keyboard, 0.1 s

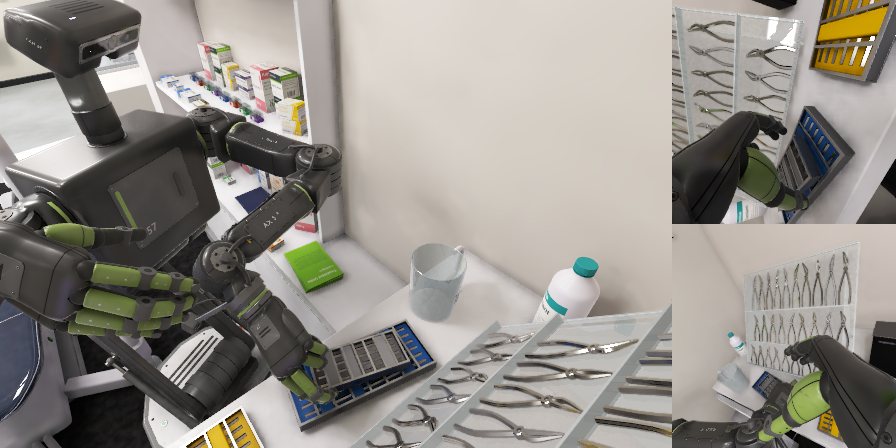R -201 253 271, 56 56 61, 71 5 -70, 96, tips 15 -12 123, 21 106 124, 4 106 125, -13 107 122, -28 104 102. L -61 533 310, 58 79 19, -31 0 95, 86, tips 15 4 124, 24 -97 125, 6 -97 125, -10 -40 66, -22 -39 59. Camera 593, -4 62 78, 100 6 0

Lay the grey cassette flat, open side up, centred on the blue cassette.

L> a5 r19 s2
